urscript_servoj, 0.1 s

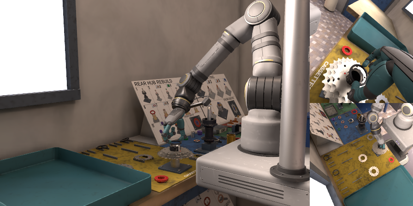R joints 76 27 72 136 21 41 -99, 319 81 887, -13 5 -99, 17 98 2, 23, tips 13 14 91, 13 64 91, 5 37 53. Torso joints 531. Camera -255 859 1147, 64 -76 -13, -77 -64 -1
servoj([1.3293, 0.4635, 1.2647, 2.3815, 0.3704, 0.7114, -1.7301])
rq_move(181)
set_thumb([0.013, 0.014, 0.091])
set_index([0.013, 0.064, 0.091])
set_middle([0.005, 0.037, 0.053])
set_torso([0.531])

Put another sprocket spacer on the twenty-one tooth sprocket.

servoj([1.2620, 0.4857, 1.2032, 2.3625, 0.3438, 0.7112, -1.6993])
rq_move(228)
set_thumb([0.013, 0.021, 0.090])
set_index([0.014, 0.057, 0.090])
set_middle([0.005, 0.037, 0.054])
